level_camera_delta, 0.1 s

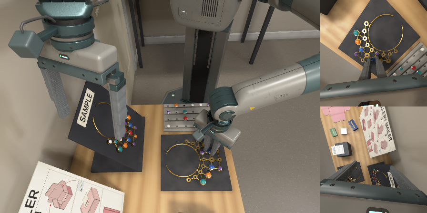R -159 344 237, -10 97 -23, -92 0 40, 128. L 141 677 329, 0 100 0, -74 0 67, 16. Base. Camera 697, -4 79 62, 100 5 0

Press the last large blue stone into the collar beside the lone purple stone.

R500500499500500500500 L500509500500500500484 B500500500
